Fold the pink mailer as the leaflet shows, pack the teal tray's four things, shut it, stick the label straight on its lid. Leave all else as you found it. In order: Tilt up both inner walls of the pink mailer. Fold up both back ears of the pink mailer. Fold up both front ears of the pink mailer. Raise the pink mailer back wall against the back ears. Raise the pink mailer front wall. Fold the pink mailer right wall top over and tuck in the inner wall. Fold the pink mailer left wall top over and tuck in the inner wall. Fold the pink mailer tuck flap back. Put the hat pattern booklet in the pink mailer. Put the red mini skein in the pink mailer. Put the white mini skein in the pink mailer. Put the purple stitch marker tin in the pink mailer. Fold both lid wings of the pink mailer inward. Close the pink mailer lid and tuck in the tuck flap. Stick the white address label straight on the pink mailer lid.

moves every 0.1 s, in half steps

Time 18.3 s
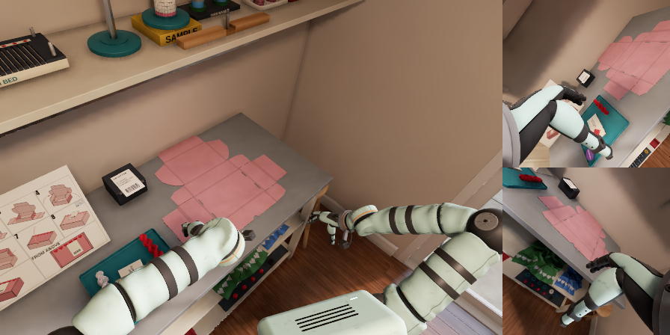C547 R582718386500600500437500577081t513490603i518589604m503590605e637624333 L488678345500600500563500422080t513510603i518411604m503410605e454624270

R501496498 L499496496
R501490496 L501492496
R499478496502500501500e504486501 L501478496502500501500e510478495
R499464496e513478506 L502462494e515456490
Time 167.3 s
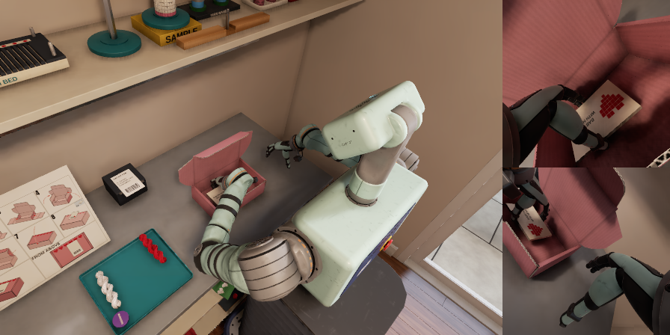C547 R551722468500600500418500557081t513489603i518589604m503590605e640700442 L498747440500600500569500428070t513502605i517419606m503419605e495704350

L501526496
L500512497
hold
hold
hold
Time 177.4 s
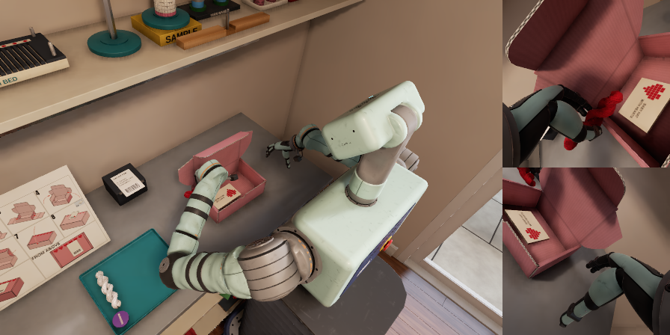C547 R551722468500600500418500557081t513489603i518589604m503590605e640700442 L481722427500600500551500414029t513483604i518441605m503440605e477697339

L580506584500470500500e570500607
L576504577500476500500e554478597
L547502547500486500500e529480560
Le509492520
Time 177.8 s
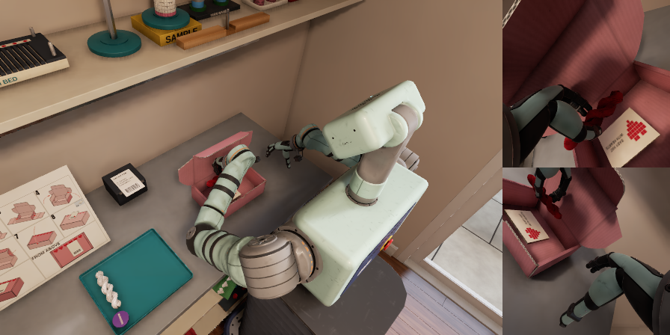C547 R552722468500600500418500557081t513489603i518589604m503590605e640700442 L498723444500600500568500427029t513483604i518441605m503440605e489695359

L501498496
L498496493503500500500
hold
L501498499500500500500
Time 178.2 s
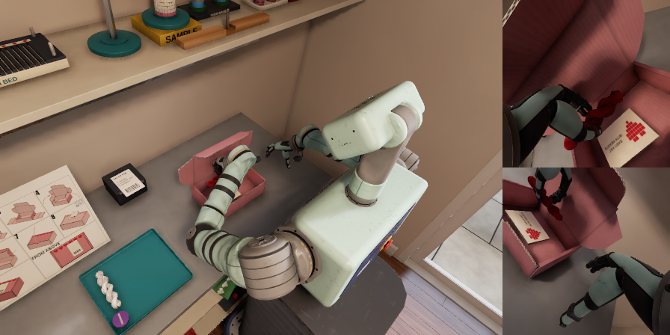C547 R551722467500600500418500557081t513489603i518589604m503590605e640700442 L498724445500600501569500427029t513483604i518441605m503440605e489695358

hold
L499500499
L494516500
L492534503
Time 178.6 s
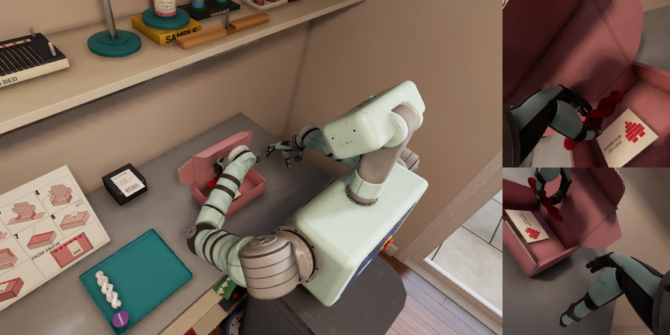C547 R552722468500600500418500557081t513489603i518589604m503590605e640700442 L498725445500600500569500427029t513483604i518441605m503440605e489695358

L494554503500502500500
L499568499
L500566497e503506497
L501552499e503502500
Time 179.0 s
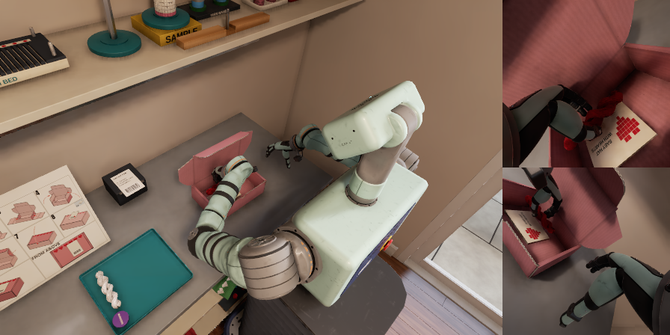C547 R551722468500600500418500557081t513489603i518589604m503590605e640700442 L497738446500600500568500427029t513483604i518441605m503440605e490696357

L500536497
L500524497
L500512497
hold
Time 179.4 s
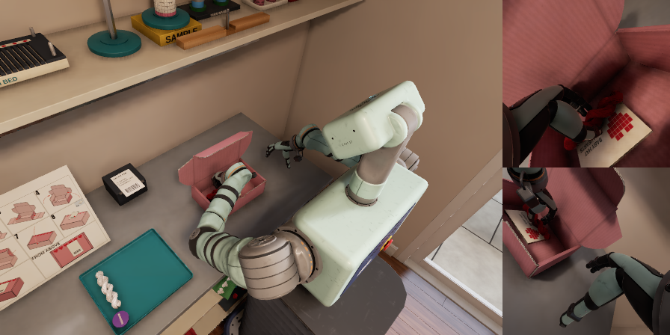C547 R551722468500600500418500557081t513489603i518589604m503590605e640700442 L497746446500600500568500427029t513483604i518441605m503440605e490697357

L500496497
hold
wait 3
L498496496
hold
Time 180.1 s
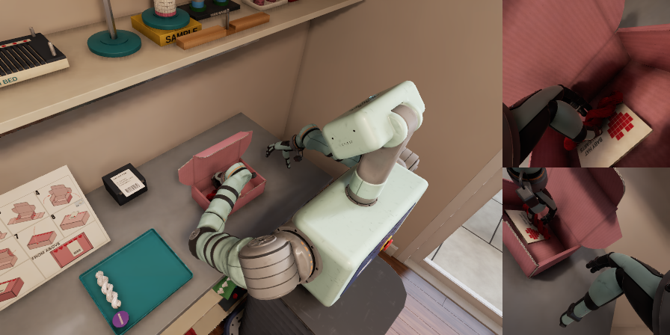C547 R551722468500600500418500557081t513489603i518589604m503590605e640700442 L497746446500600500568500427029t513483604i518441605m503440605e490697357

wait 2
Lt500494499i500505499m501503499
Lt500499500i500501500m500501500
Lt500501500i500499500m500499500
Lt500501500i500498500m499498500
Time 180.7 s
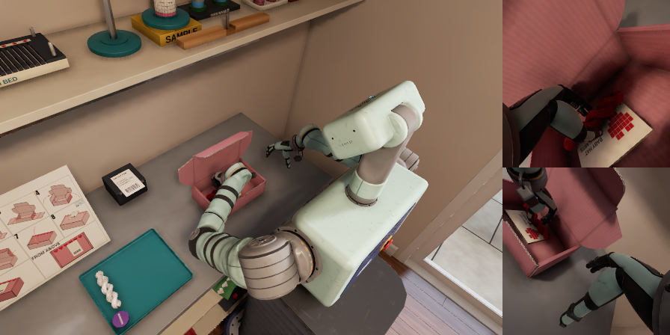C547 R551722468500600500418500557081t513489603i518589604m503590605e640700442 L497746446500600500568500427032t513484605i518440606m503440605e490697357

Lt500502500i500497500m500497500
Lt500502500i500497500m500497500
Lt500504500i500494500m500495500
Lt500503500m500496500
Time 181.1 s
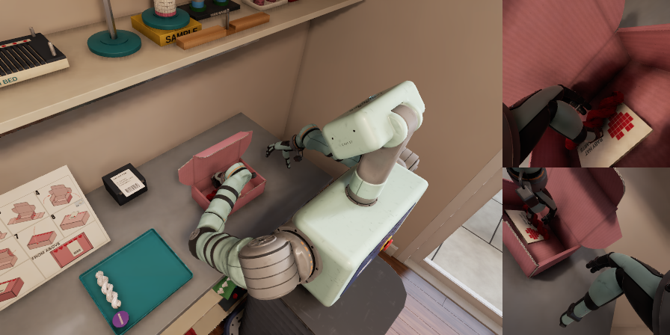C547 R551722468500600500418500557081t513489603i518589604m503590605e640700442 L497746446500600500568500427037t513486605i518436606m503436605e490697357

Lt500502500
Li500499500
L500480497
L500446497
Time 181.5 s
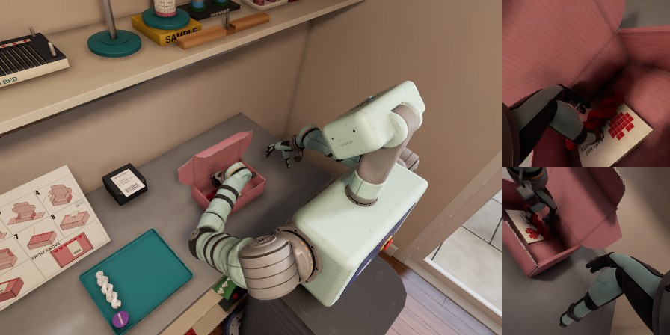C547 R551722468500600500418500557081t513489603i518589604m503590605e640700442 L497744446500600500568500427042t513488605i518433606m503434605e490697357

L500414494e486490503
L498394487500502500500e482486502
L478404465500508500500e467490480
L446440435500518500500e440494438
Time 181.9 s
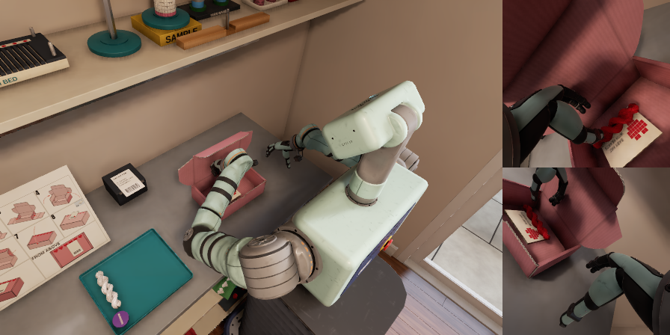C547 R552722468500600500418500557081t513489603i518589604m503590605e640700442 L495725443500600500566500425042t513488605i518433606m503433605e485695355

L424474412500526500500
L416490402499532499500
L418496401499536499500
L422498402499540501500
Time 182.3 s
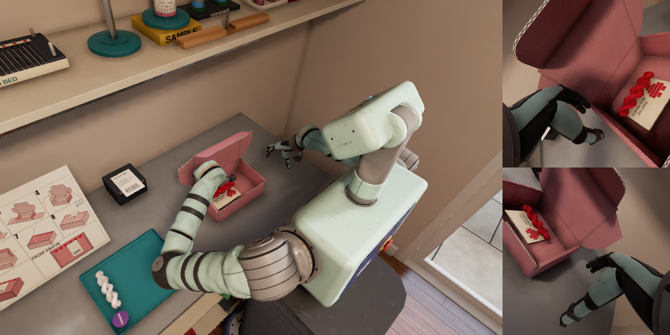C547 R551722467500600500418500557081t513489603i518589604m503590605e640700442 L480721426500600500550500414042t513488605i518433606m503433605e470692331

L423498401499544501500
L425498399499546499500
L423498398499546499500
L423498398500546500500
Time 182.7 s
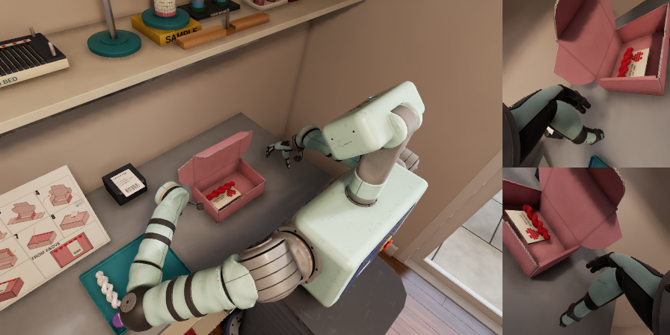C547 R551722467500600500418500557081t513489603i518589604m503590605e640700442 L462722402500600500515500401042t513488605i518433606m503433605e461681305

L423498398500546500500
L425498399499548499500e499450431
L425498399499548499500e505468447
L425498399500548500500
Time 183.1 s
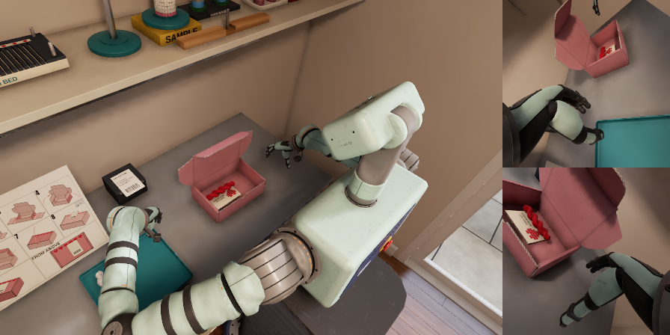C547 R551722467500600500418500557081t513489603i518589604m503590605e640700442 L445722380500600500479500402042t513488605i518433606m503433605e460670289

L425500399500548500500
L426500398497548500500
L427504399497548500500
L427506399499548501500
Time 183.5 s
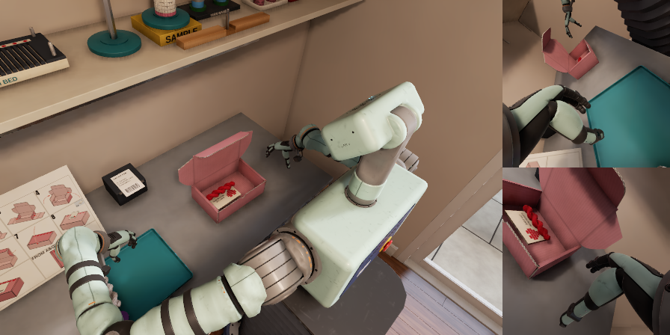C547 R551722467500600500418500557081t513489603i518589604m503590605e640700442 L429722358500600500445500416042t513488605i518433606m503433605e460667286

L438526411499542501500
L454558435497532500500
L473560461497518500500
L491530483497508500500
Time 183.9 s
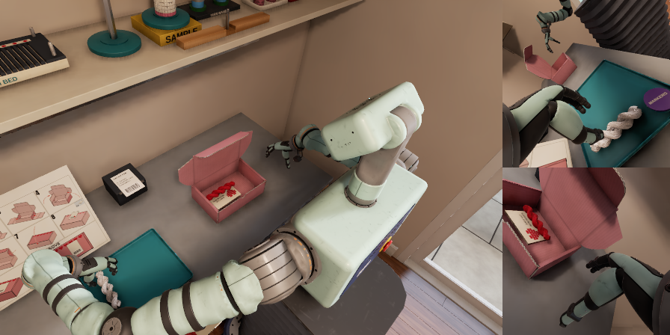C547 R551722467500600500418500557081t513489603i518589604m503590605e640700442 L418732344500600501427501432042t513488605i518433606m503433605e459671294

hold
hold
hold
hold
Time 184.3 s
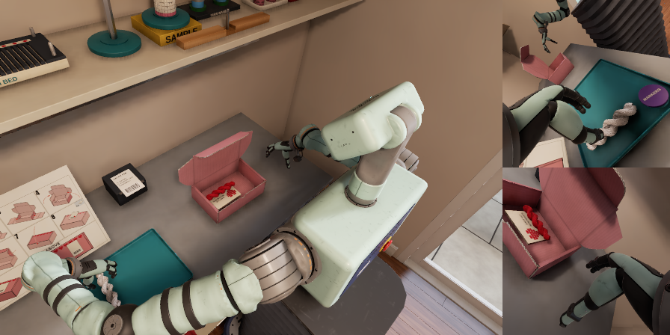C547 R551722467500600500418500557081t513489603i518589604m503590605e640700442 L418733343500600500426500433042t513488605i518433606m503433605e459671295

hold
L504498501
hold
hold
hold
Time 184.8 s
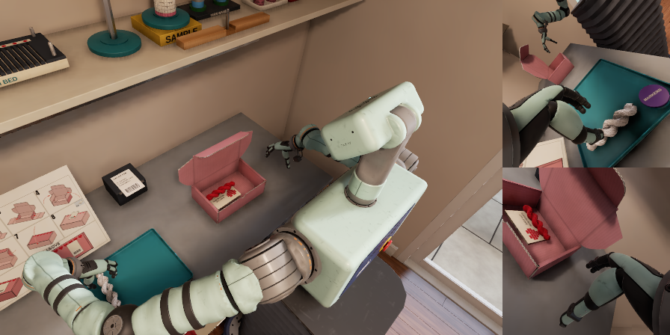C547 R551722467500600500418500557081t513489603i518589604m503590605e640700442 L418733343500600500426500433042t513488605i518433606m503433605e459671295

Le504508504
Le509524508
Le513536512
Le515542517
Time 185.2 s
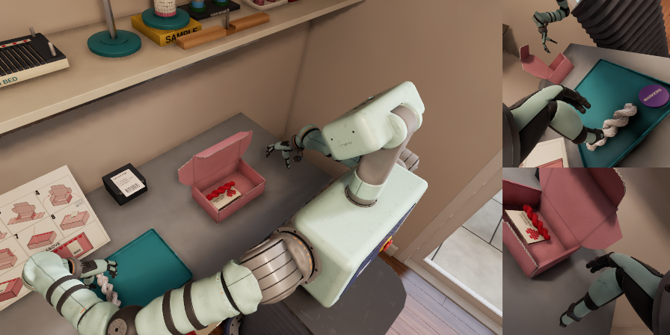C547 R551722467500600500418500557081t513489603i518589604m503590605e640700442 L418733343500600500426500433042t513488605i518433606m503433605e460676296

Le515540519
Le515536525
Le514532526
hold
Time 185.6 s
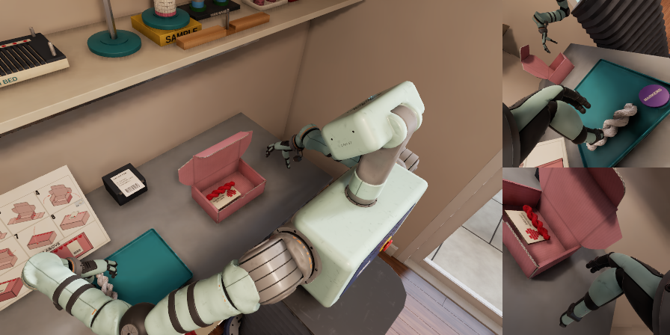C547 R551722467500600500418500557081t513489603i518589604m503590605e640699442 L418733343500600500426500433042t513488605i518433606m503433605e464684300

hold
hold
L501538499t500504500i500496500m500495500
L501576499500502500500
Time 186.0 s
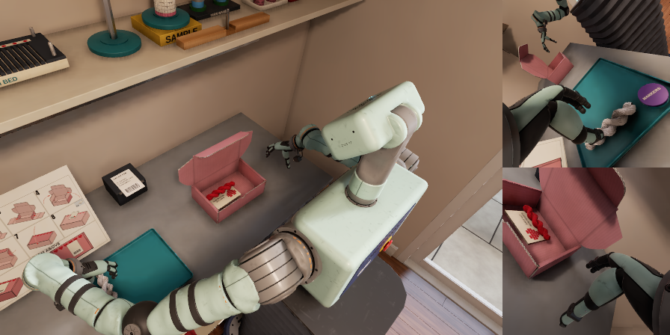C547 R551722467500600500418500557081t513489603i518589604m503590605e640700442 L418737343500600500426500433043t513489605i518433606m503433605e464685302

L501568501
L501544501
L501520499i500499500
hold
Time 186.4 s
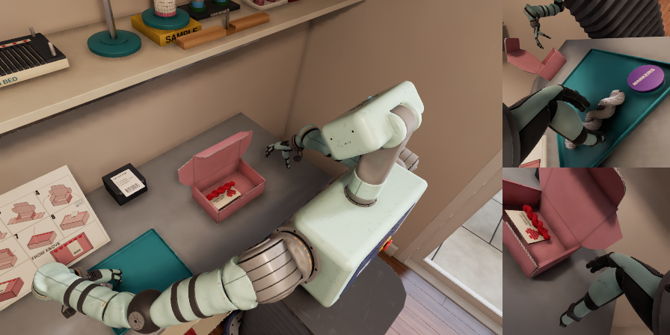C547 R551722467500600500418500557081t513489603i518589604m503590605e640700442 L418748343501600500425501433050t513492605i518429606m503429605e464687309

hold
hold
Lt500497500i500502500m500503500
Lt500491500i500508500m500509500
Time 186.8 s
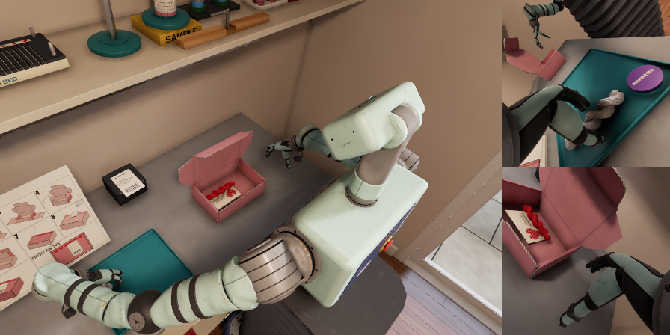C547 R551722467500600500418500557081t513489603i518589604m503590605e640700442 L418748343500600500425500433050t513492605i518429606m503429605e465687308

Lt500488500i500512500m500512500
Lt500489500i500512500m500512500
Lt500490500i500513500m500513500
Lt500500499i500505500m500503500
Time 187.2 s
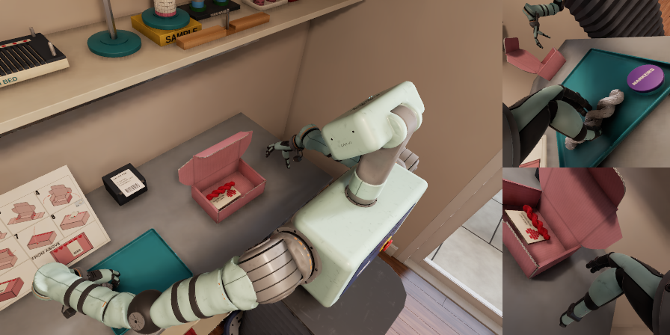C547 R551722467500600500418500557081t513489603i518589604m503590605e640700442 L418748343500600500425500433031t513483605i518440606m503440606e465687308

Lt500495499i500503499m501500499
Lt501489498i499503498m501500498
Lt501486497i499504498
Lt501488498m500503499
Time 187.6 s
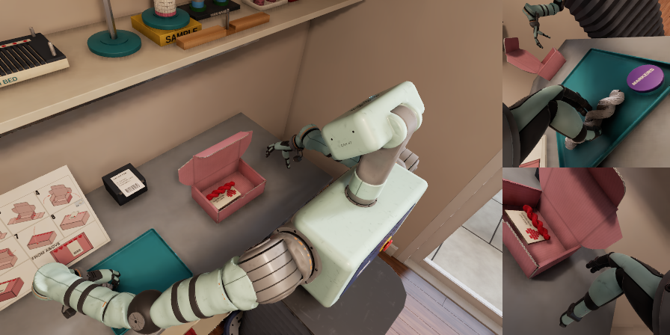C547 R551722467500600500418500557081t513489603i518589604m503590605e640700442 L418748343500600500425500433030t513483605i518441606m504440605e465687308

L503492500t501488498i500509498m500506499
L503468500
L503438500
L503410500
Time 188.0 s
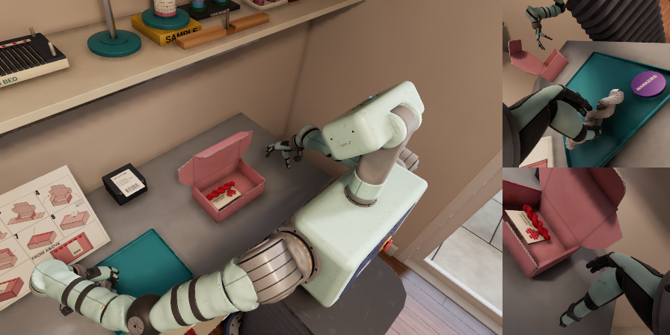C547 R551722467500600500418500557081t513489603i518589604m503590605e640700442 L418744343500600500425500433029t513483605i518441605m503441606e465687305

L510396507500496500500
L535412536500480500500
L563442562500466500500
L577466578501458499500e537540475
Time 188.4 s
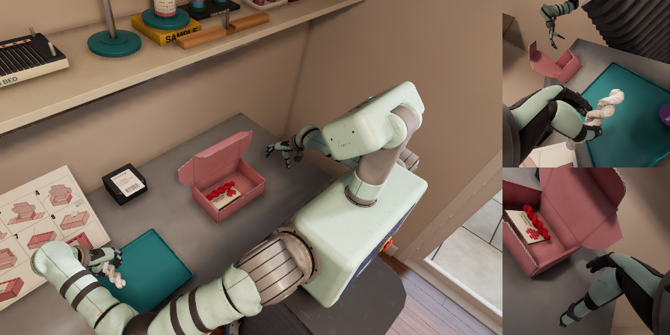C547 R551722467500600500418500557081t513489603i518589604m503590605e640700442 L422725348499600499432499426029t513483605i518441605m503441606e467685294

L583480584503454497500e542548490
L583488586503452500500e542548499
L583494586503452500500e540546507
L583496586504452498500e537546519
